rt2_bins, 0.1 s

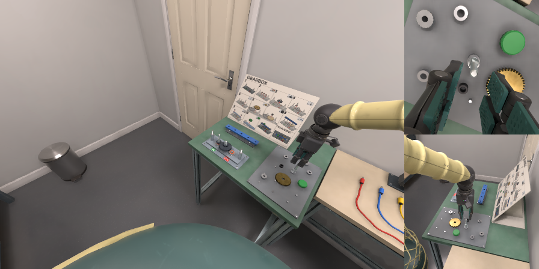R 707 -22 102, 0 1 -100, -100 -6 -1, 32. Camera 115 51 641, 57 45 -69, 63 -78 0

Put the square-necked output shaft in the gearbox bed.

0 128 128 127 128 128 130 182
